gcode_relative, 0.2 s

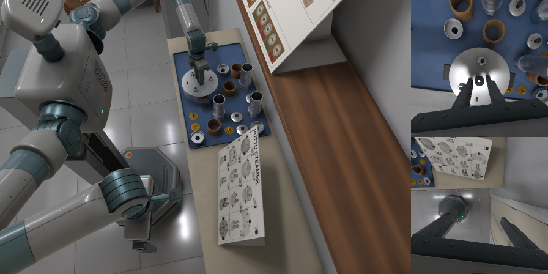R 370 -475 474, 0 0 -100, 0 -100 0, 128. L 473 289 116, 0 0 -100, 44 -90 0, 38. Base. Camera 531 -618 1209, -3 47 -88, 100 -1 -4

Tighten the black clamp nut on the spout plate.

T2 G91 G1 X0.0 Y-0.3 Z-0.2 A0.1 B0.0 C22.9 S38.4
